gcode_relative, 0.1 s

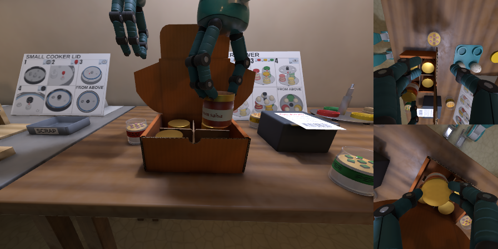R 448 -51 152, -5 -3 -100, -56 83 1, 44, tips 0 -32 145, 12 29 146, -12 31 146. L 542 124 228, 1 0 -100, 100 -1 1, 50, tips 0 34 145, 12 -32 146, -12 -33 147. Base. Head 2 21. Camera 200 3 178, 93 3 -36, 3 -100 0

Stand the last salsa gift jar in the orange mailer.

T1 G91 G1 X-2.6 Y0.8 Z-4.2 A0.0 B0.0 C-0.8 S29.3
T2 G91 G1 X0.0 Y0.0 Z0.0 A0.0 B0.0 C0.0 S49.3
